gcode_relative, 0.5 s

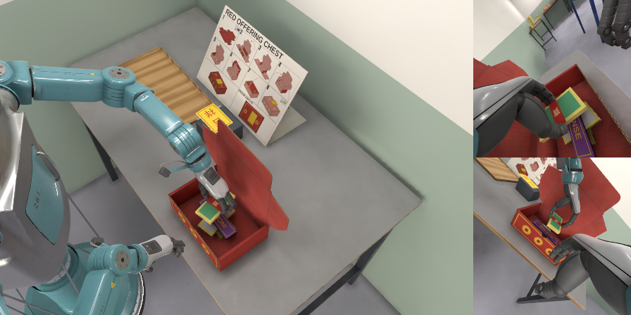R 405 -187 132, 0 0 -100, 88 47 0, 60, tips 15 9 124, 21 84 126, 4 84 125. L 569 -45 121, 0 0 -100, -65 76 0, 51, tips 14 -14 124, 21 -79 126, 4 -80 126. Base. Camera 524 -611 1173, 10 55 -83, 98 -19 -1

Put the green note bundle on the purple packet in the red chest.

T1 G91 G1 X0.0 Y0.0 Z0.0 A0.0 B0.0 C0.0 S60.1
T2 G91 G1 X0.0 Y-0.5 Z-53.7 A0.0 B0.0 C0.0 S36.3
T2 M100 (thumb) 0.3 4.9 1.0
T2 M100 (index) 0.3 -2.1 0.4
T2 M100 (middle) 0.8 -2.4 0.3
